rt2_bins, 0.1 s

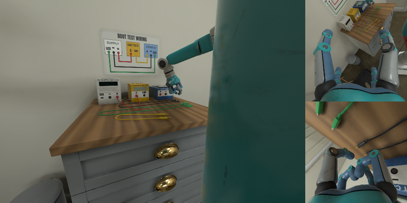R 332 -716 52, -29 -35 -89, 76 -65 0, 16, tips 0 -15 111, 8 0 74, 0 15 111, -4 0 74. L 384 127 428, 26 -79 -55, -87 -45 23, 126, tips 0 73 123, 73 0 123, 0 -73 123, -73 0 123. Base. Head -58 13. Camera 127 -79 156, 52 -83 -23, -85 -53 0

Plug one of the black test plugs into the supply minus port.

0 128 128 127 128 128 128 222 128 128 128 126 128 130 128 128 128 128 128 128 128 128 128 128 128 128 0 128 128 128 128 128 128 128 128 128 128 128 128 128 128 128 128 128
